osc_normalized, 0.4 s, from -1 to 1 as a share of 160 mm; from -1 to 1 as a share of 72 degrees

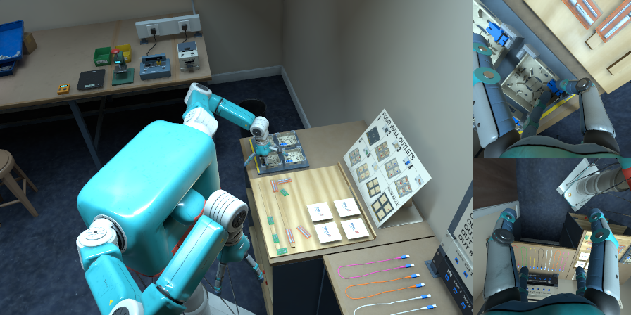R 381 -172 1314, 0 0 -100, 0 100 0, 126, tips 0 -73 123, 72 0 123, 0 72 123, -72 0 123. L 103 598 865, 11 6 -99, 59 -81 2, 15, tips 0 17 122, 98 0 106, 0 -11 122, -98 0 107. Base. Camera 682 -598 2170, -38 62 -69, 88 47 -7

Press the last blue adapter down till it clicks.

[0.000, 0.000, 0.000, 0.000, 0.000, 0.000, -1.00, 0.000, 0.000, 0.000, 0.000, 0.000, 0.000, 0.000, 0.000, 0.000, 0.000, 0.000, 0.000, 0.003, -0.001, 0.009, 0.000, 0.000, 0.000, 0.62, 0.000, -0.003, 0.007, 0.000, 0.000, 0.000, 0.000, -0.041, 0.006, 0.000, 0.000, 0.000, 0.000, 0.000, 0.000]
